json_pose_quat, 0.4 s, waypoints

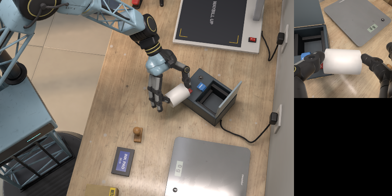R 272 671 179, 69 3 -72, 5 -100 1, 74, tips 0 -50 176, 30 96 176, 0 47 178, -30 95 176. Camera 831 320 1582, -39 16 -91, 55 83 -9
{"arm": {"position": [0.272, 0.671, 0.179], "rotation": [0.004, -0.927, -0.025, -0.375], "gripper": 0.074, "thumb": [0.000, -0.050, 0.176], "index": [0.030, 0.096, 0.176], "middle": [0.000, 0.047, 0.178], "ring": [-0.030, 0.095, 0.176]}}

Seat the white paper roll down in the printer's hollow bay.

{"arm": {"position": [0.317, 0.762, 0.189], "rotation": [0.039, -0.917, -0.098, -0.385], "gripper": 0.059, "thumb": [0.000, -0.030, 0.173], "index": [0.030, 0.095, 0.177], "middle": [0.000, 0.019, 0.172]}}
